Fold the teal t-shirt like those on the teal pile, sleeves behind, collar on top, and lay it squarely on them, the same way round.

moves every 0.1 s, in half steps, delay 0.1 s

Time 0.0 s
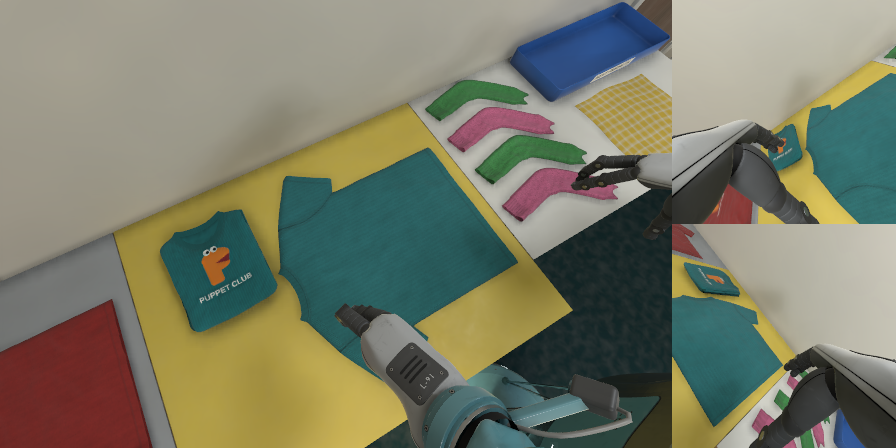C567 R608605301500600500432500573096t515488623i521606624m504606625e682587318 L516594249500600500568500427096t515512623i521394624m504394625e501572170

hold
R500494500 L500494498e497504504
R502480498e491496502 L502480498e495506513
R503464496e485490503 L502464498e497500518
R503454496502500500500e484478501 L502452498502500502500e503488519
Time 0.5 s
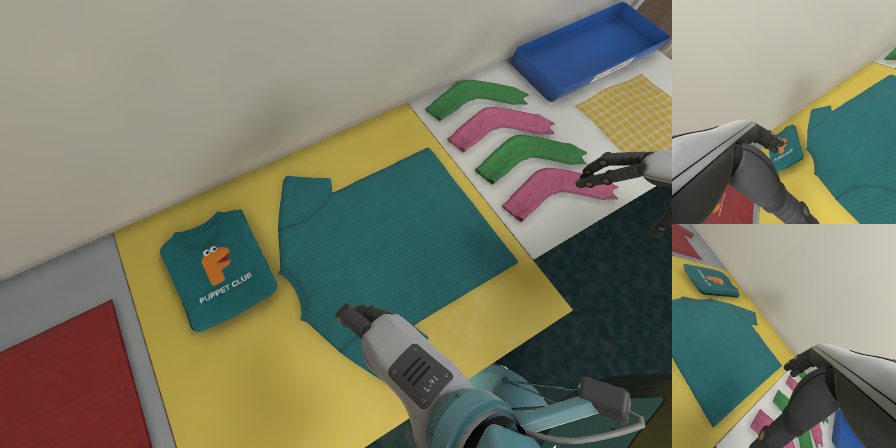C567 R608600301500600500432500573096t515488623i521606624m504606625e680585318 L516590249500600500568500427096t515512623i521394624m504394625e500572173

R500450498e486472499 L502448498e505482515
R500458500e490476498 L502458498500500500500e506482513
R500460502e495474495 L500462502e506480509
R500458500e497468493 L498458500e507476507
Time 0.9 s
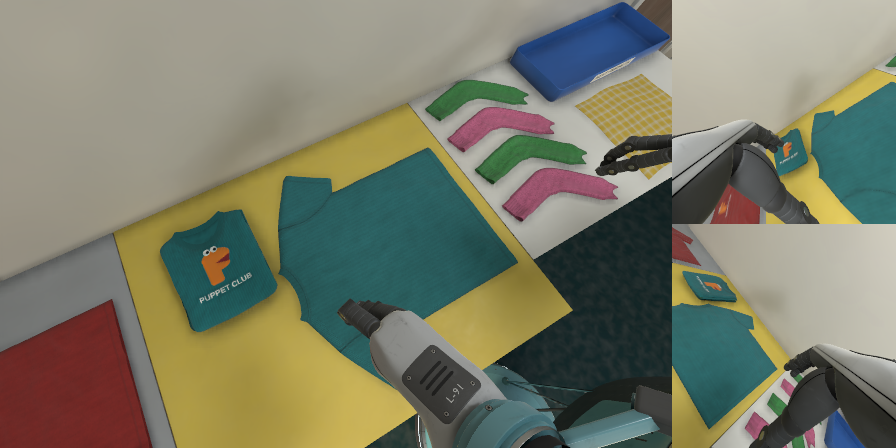C567 R608591301500600501432499573096t515488623i521606624m504606625e678579318 L517580249500600501568501427096t515512623i521394624m504394625e501568175

R500456500e497466493 L500456500e509474508
R498458502500500500500e495470495 L498460502e508476510
R498462502e493474495 L497464504e508482512
R498470502e499478496 L497472504e508488512
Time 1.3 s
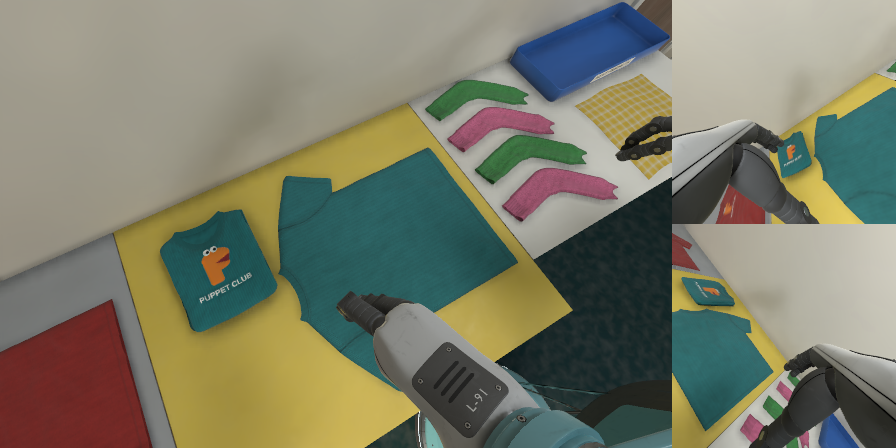C567 R608581301500600500432500573096t515488623i521606624m504606625e677573317 L516570249500600501568501427096t515512623i521394624m504394625e503563177

R498484502498500500500e496490497 L498484502498500500500e504502513
R498498502e494502501 L500498502e504508513
hold
hold
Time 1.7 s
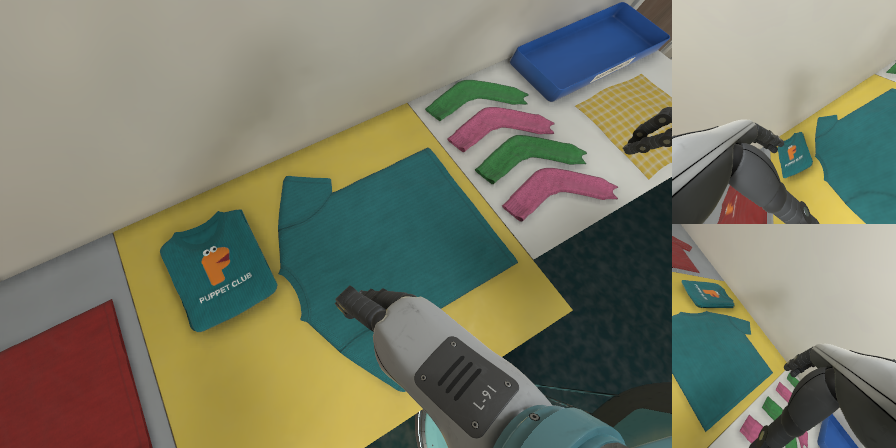C567 R608580302500600499432501573096t515488623i521606624m504606625e676572316 L516570250500600500568500427096t515512623i521394624m504394625e504563180

hold
L500498498m500501500
R500506500502496500500t500506501i500494501m500494500 L500506500t500494501i500506501m500506500
R498514500502494498500t500511501i500489501m500488500e515500497 L502514500500502500500t500489501i500511501m500512500e494500487
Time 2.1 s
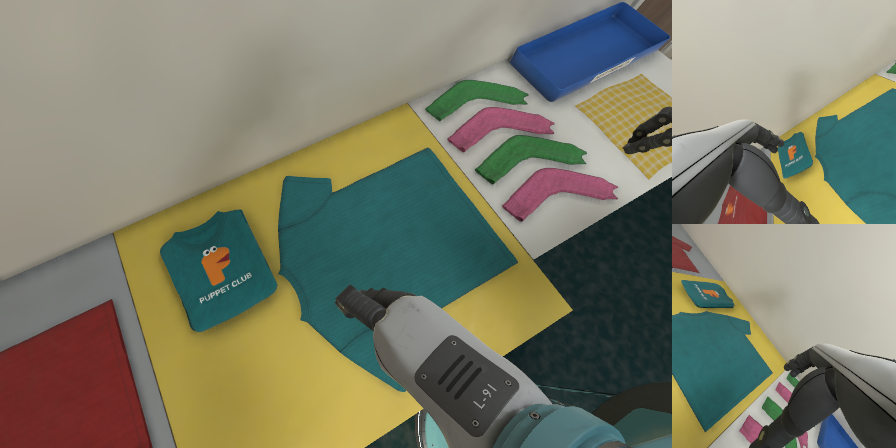C567 R608581301500600500430500572095t515492624i521601625m504603625e676572316 L516570249500600500568500427095t515508624i521399625m504398625e504564179

R498520500502492498500t500511501i500488501m500488500 L504522499t500488501i500512501m500512500e495498481
R496524497504490501500t500512500i500488500m500488500 L507526497500502500500t500487500i500512500m500512500e495496475
R496530499504486501500t500512500i500489500m500488500 L506534499500504500500t500488500i500511500m500512500e495498475
R496534499504484499500t500512500i500489500m500488500 L508538500t500488500i500511500m500512500e495496473
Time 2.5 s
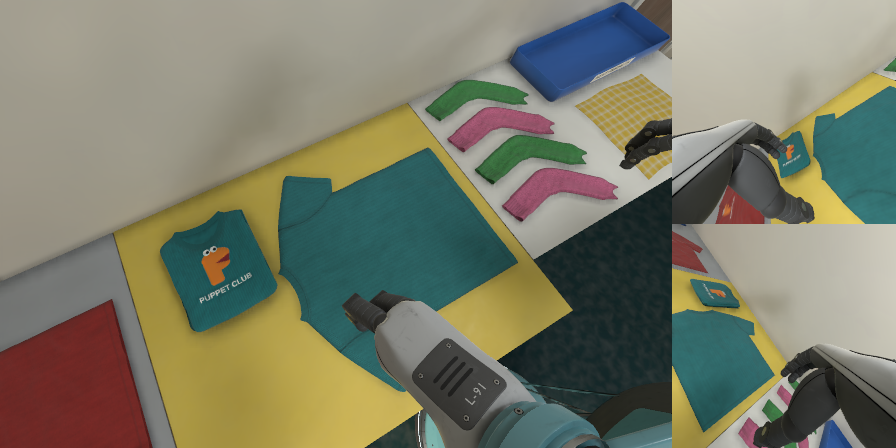C567 R607585301500600503426498567068t515505624i521587626m504589625e680574316 L517576249499600500567500425067t515494624i521413626m504412625e503563175

R494538499504484499500t500512500i500489500m500488500 L509542498500504498500t500488500i500511500m500512500e495502475
R494540497504482499500t500505500i500498500m500499500 L509544498500506498500t500495500i500502500m500501500e494512479
R494544497506480499500t501518498i500489499m500495499 L509550498500506500500t501482498i500511499m500505499
R494546497506478499500t500501500i500497500m500497500 L511552498502504500500t500499500i500503500m500503500
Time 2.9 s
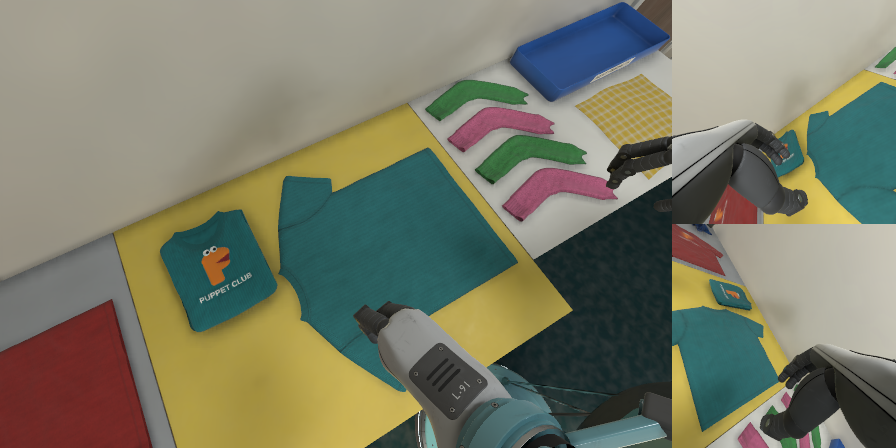C567 R606595301501600507416497554041t516521624i521575625m504579625e685578315 L519587249500600500564500423040t516478624i521425625m504421625e502565171

R494552497506478499500t500505499i500495499 L511558498500504500500t500494499i500506499m500505499
R492552499506476499500t499495500i500502500 L509560498500506500500t499505500i500498500m500501500
R492554499506476499500m500499500 L511562498500506500500
R493556497506476499500t500497501 L511564498500506500500t500504501
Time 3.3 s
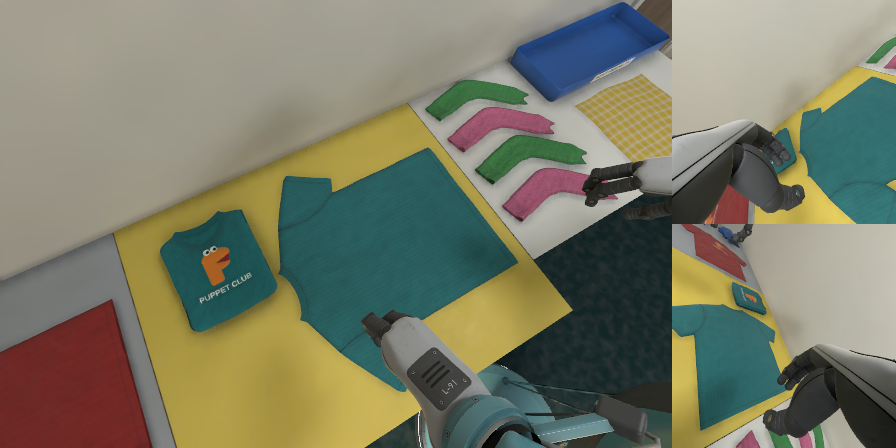C567 R604605301500599511409496541042t515519624i521575625m504577625e690583313 L521598248500600500561500421041t515481624i521425625m504424625e500572168

R493558497508474500500 L513566498500508500500
R492560499508472500500 L513566498500508500500
R492560499506474499500 L513566496500506500500
R493560497506474499500 L513568496500506500500
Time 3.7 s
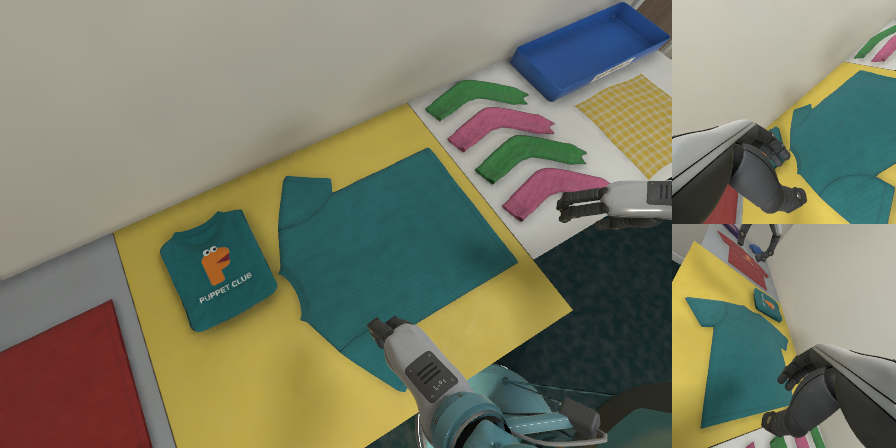C567 R603618300498599517403495522043t515517625i521576625m504576625e695587310 L524612248500600500557500418044t515483625i521424625m504424625e500580166

R493560497508474500500 L513568498500506498500
R493562497508472500500 L513568498500506498500
R492562499506472499500 L511568496500506500500
R492560499506474499500 L511568496500508500500
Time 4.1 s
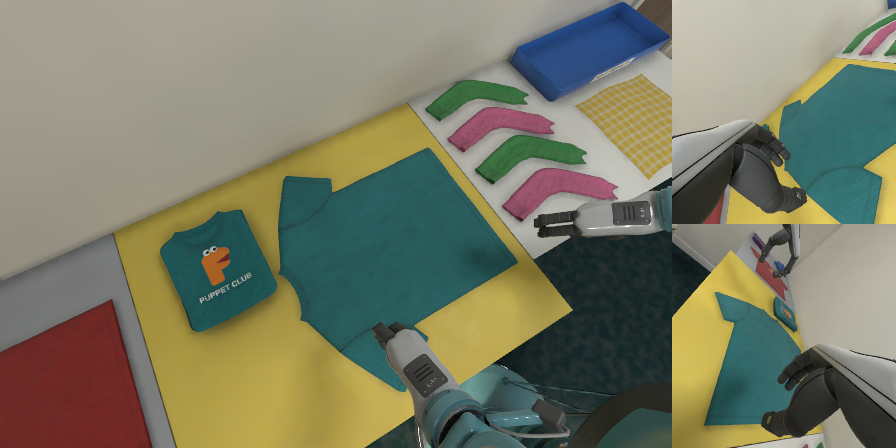C567 R601633300495597522400495499043t515517625i521576625m504576625e697591308 L527629247500600500553500415044t515483625i521424625m504424625e500587164

R494558497508474500500 L513566498500508500500
R494558497508474500500 L513564498500506500500
R494556499506476499500 L513562498500506500500
R492554499506478499500 L511560498500506500500
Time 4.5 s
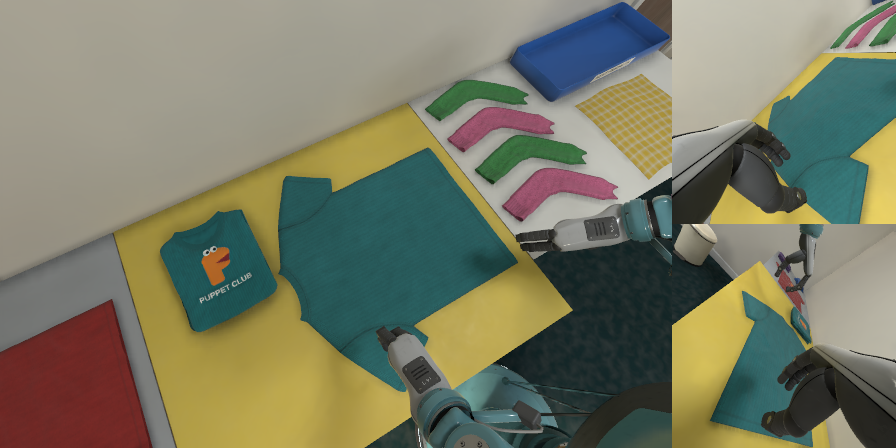C567 R599643300491596525402496483043t515517625i521576625m504576625e698595307 L529640247500600500549500413044t515483625i521424625m504424625e502595163

R492550499506478499500 L511558498500506500500e505524497
R494548497506478499500 L511556498502506500500e505522497
R494546497506480499500 L509552498
R494544499506480499500 L509548498500504500500
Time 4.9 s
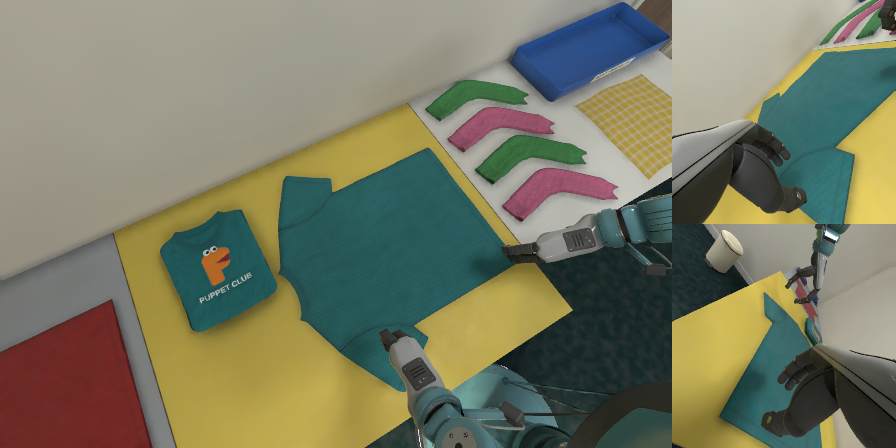C567 R598654299488595528406498467043t515517625i521576625m504576625e696599307 L531653246500600500545500411044t515483625i521424625m504424625e503600162

R496540499504482499500 L509544498500504500500
R496536499504484499500 L506540499500504500500
R496532497504486499500e491504502 L506534499500504500500
R496526497504488501500 L506530499
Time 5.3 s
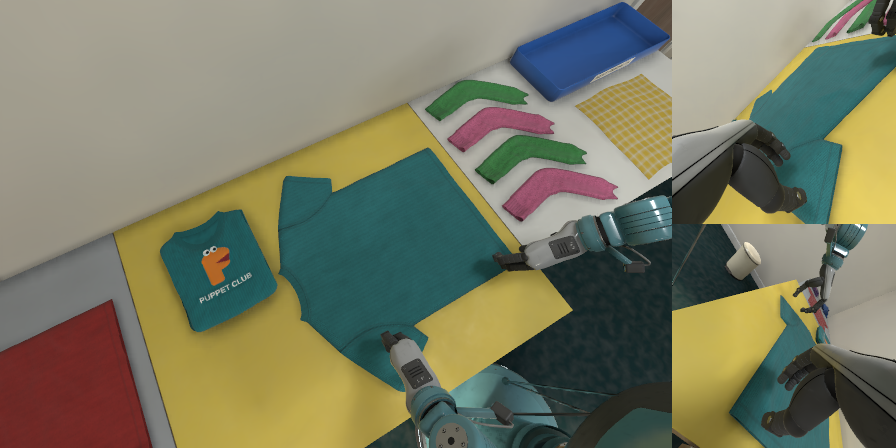C567 R597662299485594530411500455043t515517625i521576625m504576625e694601307 L533662246500600500542500409044t515483625i521424625m504424625e504604161

R498520500502490500500 L504526499500502500500
R498518500502494500500 L504520499500502500500
R498510500 L502510498
R500504500500498500500
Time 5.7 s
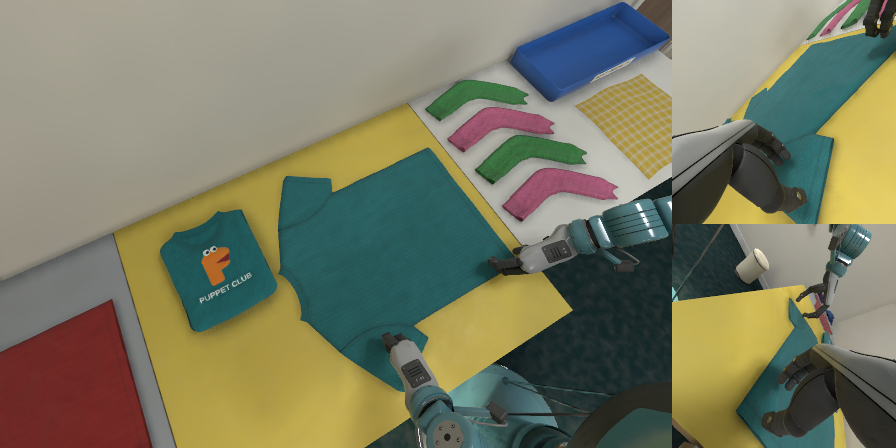C567 R596665299483594531413500451043t515517625i521576625m504576625e693602307 L534665246500600500541500409044t515483625i521424625m504424625e505606161

L500500500
hold
hold
R500502500 L500504500
R500506498 L500506502
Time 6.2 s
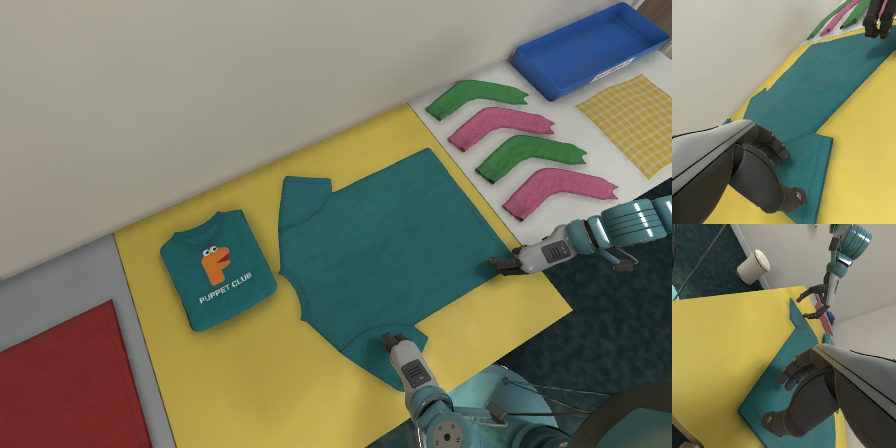C567 R596666299483594530413500451043t515517625i521576625m504576625e693602307 L534666246500600500541500409044t515483625i521424625m504424625e505607161

R499510496 L500510502
R499512496498500502500 L500512500
R501514494 L500516500
R501516494500500502500 L500516502
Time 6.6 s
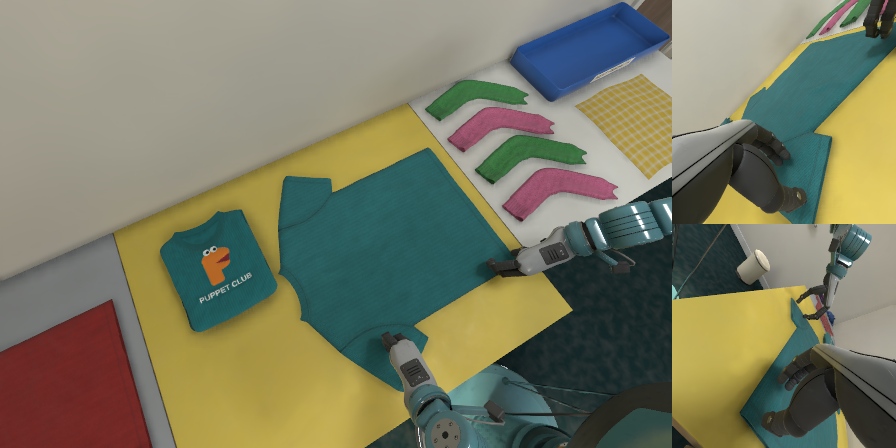C567 R596668298482594529413499451043t515517625i521576625m504576625e693603307 L534668246500600500541500409044t515483625i521424625m504424625e506608161

R499514496499500504500 L500516502
R499514496 L500514502
R501512496 L500512500
R500508498 L500508500
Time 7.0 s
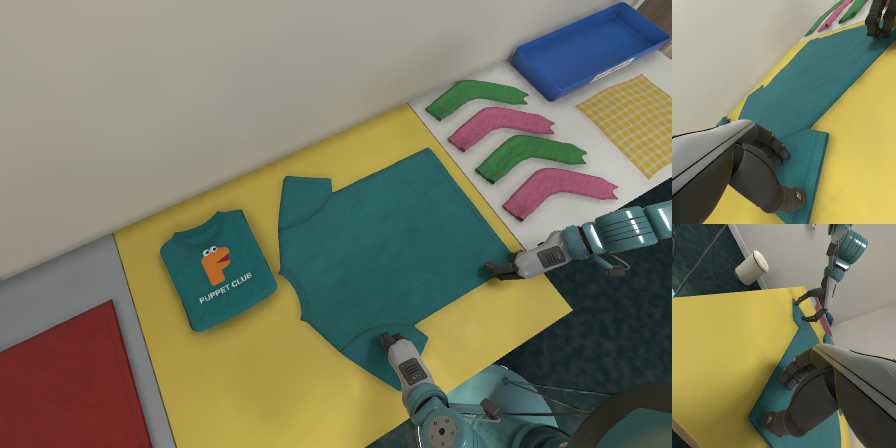C567 R596671297481594529413497451043t515517625i521576625m504576625e693605306 L534671246500600500541500409044t515483625i521424625m504424625e506609162

hold
L500504500
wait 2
R498504498t501506500i500495500m500495500 L498504502t500494499i500504500m500504500
R496504497 L497504506
R494504497t501506500i500495500m500495500 L497506507t500494500i500505500m500504500
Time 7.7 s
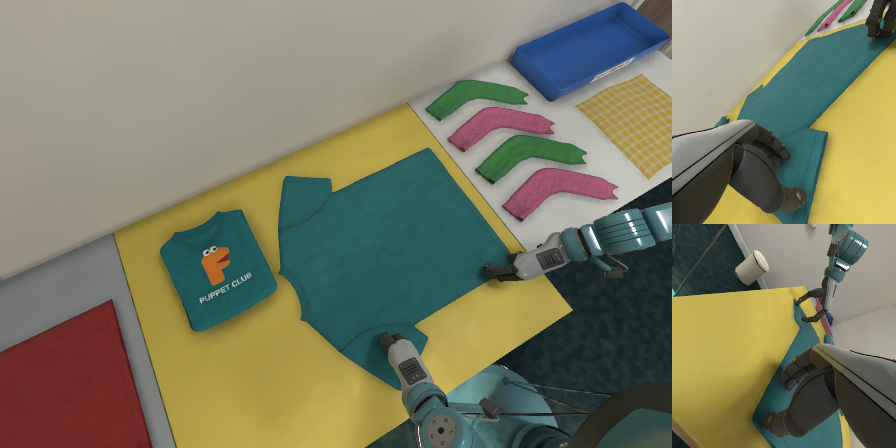C567 R596671297481594529413497451037t514521625i521573625m504573625e693605306 L533671247500600500541500409037t515479624i521427625m504427625e506609162

R494506497t501505500i500495500m500495500 L497506506i500504500m500504500
R494506497t501505500i500495500m500495500 L497506506t500497500i500504500m500504500
R494506497t501505500i500496500m500495500 L497506506t500496500i500504500m500504501
R494506499t501506500i500495500m500495500 L497506506t500495500i500504500m500504501
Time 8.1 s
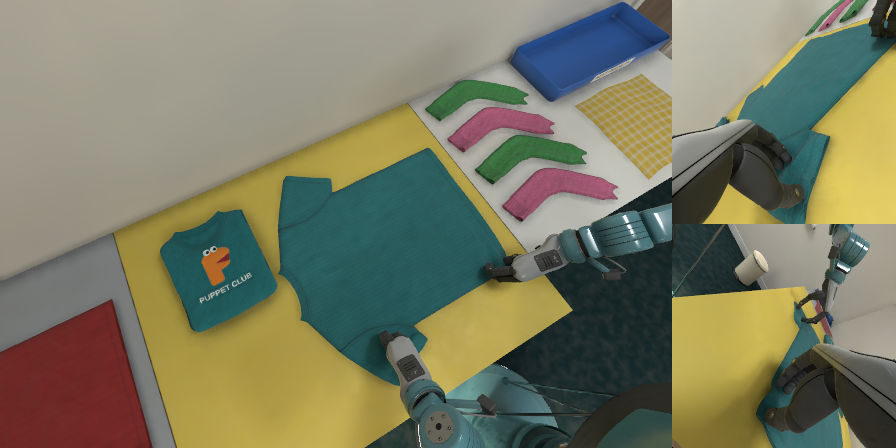C567 R594671296480594529413497451026t514525625i521567625m504567625e692606306 L533671248500600500541500409029t515476624i521432625m504432625e506610163

R494506499t501506500i501496500m500495500 L497506506i500504500m500504500
R494506499t501506500i501496500m500495500 L497506506t500495500i500504500m500505500e497496506
R494506497t501506500i500496500m500495500 L497506506t500495500i500504500m500505500
R494506497t501506500i500497501m500495500 L497506507t501495500i500504500m500504500
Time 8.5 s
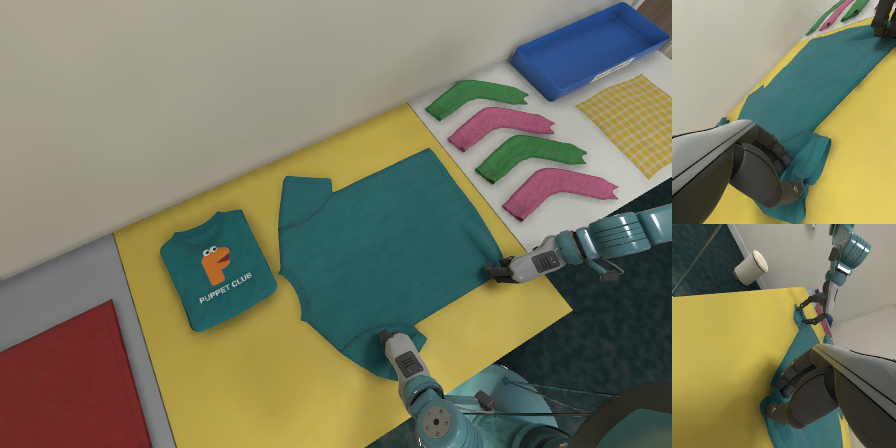C567 R593671295480594529413497451014t514532625i521561625m504560625e691607307 L532671250500600500541500409019t514472624i521437625m504437625e506609164

R494506497t501506500i500497501m500495500 L497506507t501495500i500504500m500505500
R494506497t501506500i500496501m500495500 L497506506t501495500i500504500m500504500
Rt500506499i500495500m500495499 L497506506t500495500i500504501m500504501
R498506500t500507499i500495500m500494500 Lt500495500i500504501m500504501
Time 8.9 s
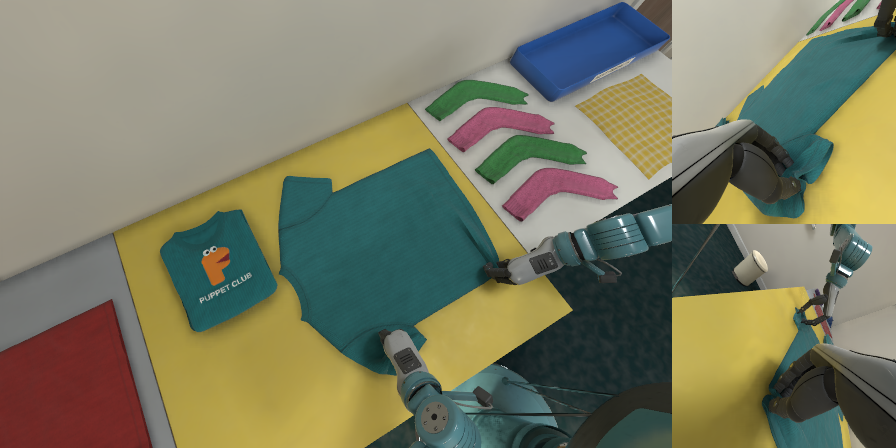C567 R592671294480594529413497451002t514537625i521555626m504555626e690608307 L532671251500600500541500409009t515467625i521443625m504443625e506609165

Rt501508500i500494500m500494500 Lt500495500i500504500m500505500
Rt501503499i500499499m500494499 Lt500494500i500506500m500506500
Rt501508498i500496499m500496498 Lt500494500i500506500m500506500
Rt502517494i500490496m500493496 Lt500494500i500506499m500505500
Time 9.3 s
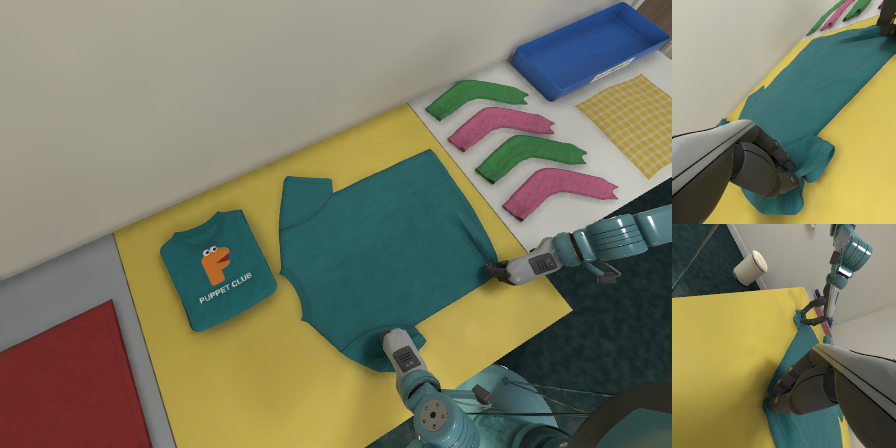C567 R592671294480594529413497451001t514537626i521554626m504552627e689608307 L532671251500600501541501409000t515462625i521448626m504449626e506609166

Rt503524491i499485495m501492496 Lt500494499i500503499m500501499
Rt503527490i499484494m501491496 Lt501488496i499508497m500504498
Lt502481493i499513495m500506497
Rm500490495 Lt503476490i498517493m501508496
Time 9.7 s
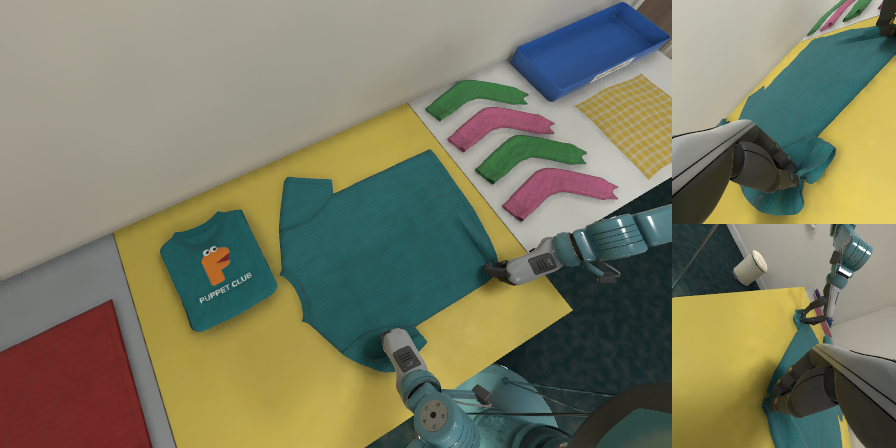C567 R591671294480594529413497451000t515537626i523551626m504552627e689608307 L532671251500600500541501409000t515461625i521448626m504450626e506609166

hold
Rt502528490m501490495 Lm501508496
Li493512494
Li493512495
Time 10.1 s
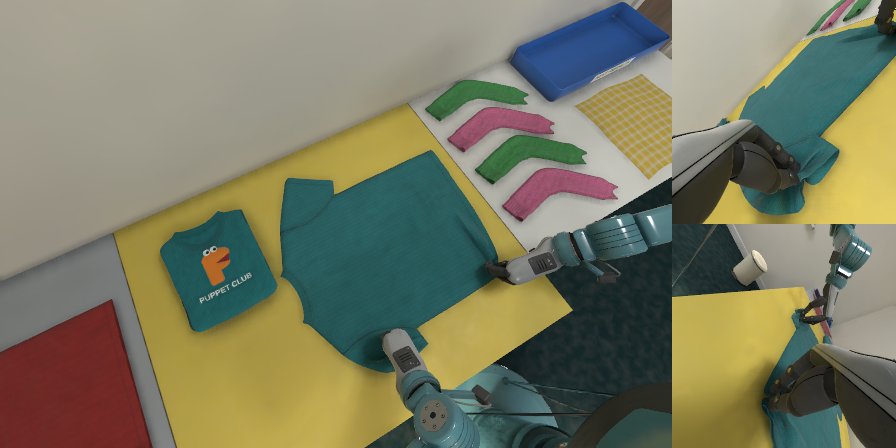C567 R591671295480594529413497451000t516538626i525550626m503551626e689608307 L531671251500600500542500409000t516461625i526452625m505451625e506609165

R502506500498500498500i494486494 L500502500i495514494
R502498502496500497500 L497490504i499516493
R499490508494500497500i496484493 L497478507i495514494
R496482509493500497500t503522493i502486495m501493497 L494470511
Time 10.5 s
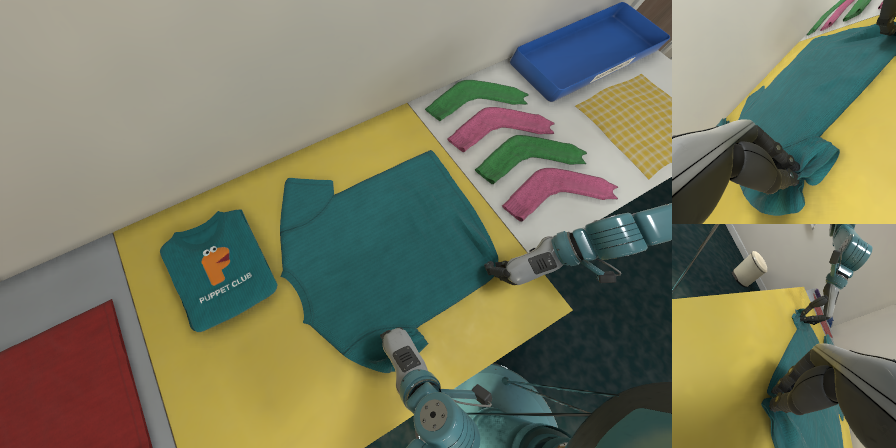C567 R591670295481595527413497451000t513538626i517553626m504550626e689607307 L531669252500600500541500409000t514461625i520450625m505451625e506608166

R494480511491500494500t503516496i504490497m501495498 L491466515498500500500
R493478515491500494500t502516495 L488464518t504476491
R491476517489500494500 L487462524
R490476519489500494500t500518495i498489496m500493497 L487462526498500498500
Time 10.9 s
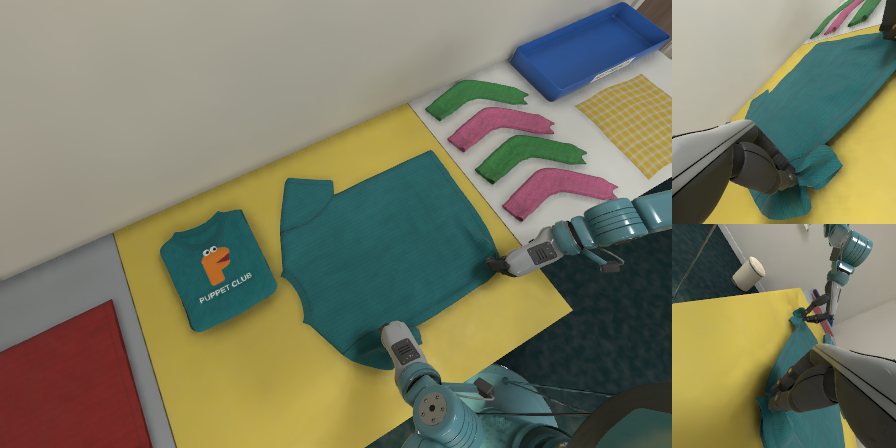C567 R590665298485597520413497451000t516538626i522553626m504550627e687604309 L529662256500600499542499409000t514461625i517449625m505452625e505604169

R488478520487500493500 L484462530e494472523
R485480524487500493500 L479466535
R485480526489498494500 L479470537498500500500
R485482528489498494500i499488496 L479474539
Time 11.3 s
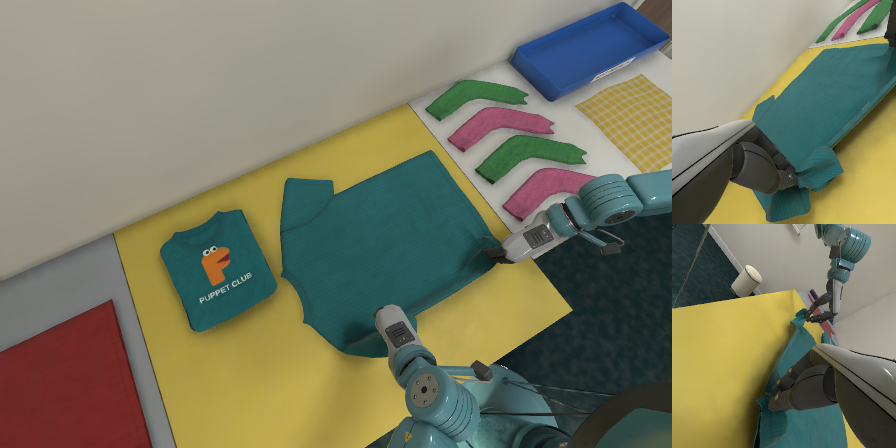C567 R588661301489599512413496451000t515539627i522553627m503550627e683602311 L526655262501600498542498409000t514461625i517449625m505452625e504599174

R485488528489500492500 L480478539498500500500
R485492526489500492500 L479484539
R487494524489500494500 L479490537
R487496524491500496500 L482496533
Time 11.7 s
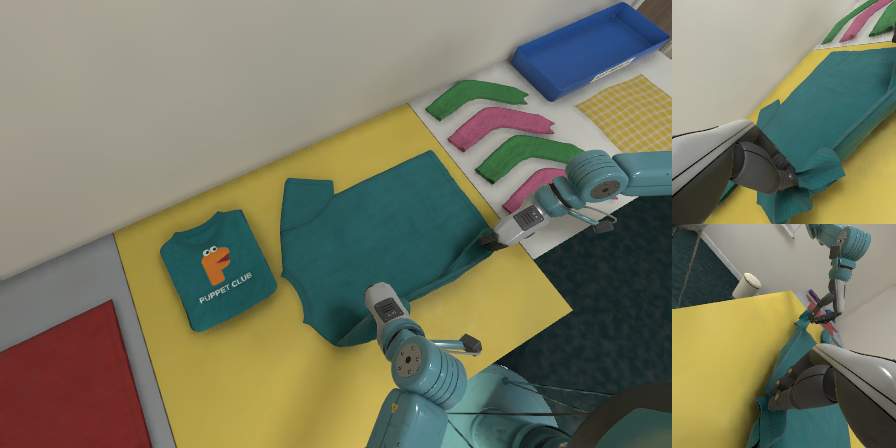C567 R585659307495600504413497451000t516538627i523553626m503550627e677603312 L521651270502600497542497409000t514461625i517449625m505452625e505597181

R488498520493500497500 L484498530498500500500
R491500517493500497500 L487498524
R494500511494500497500e485494503 L491500517
hold
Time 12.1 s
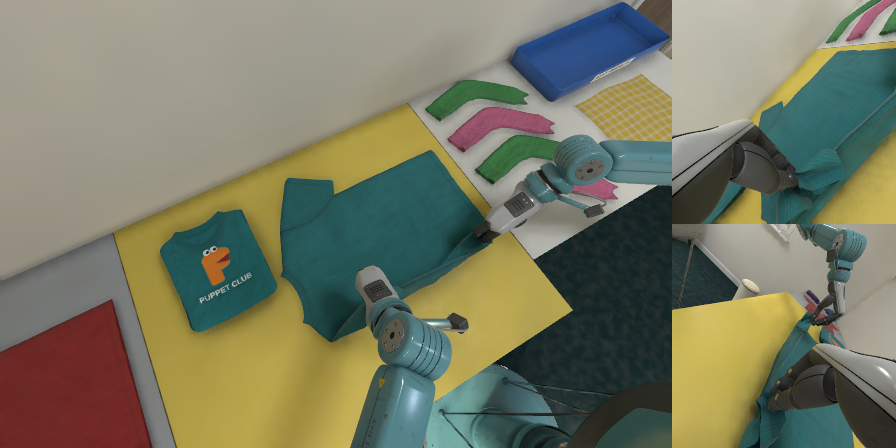C567 R583658311498600497413496451000t516538627i523553626m503550627e673603313 L518650276502600496541495409000t514461625i517449625m505452625e506597185

L500500502
hold
hold
hold
hold
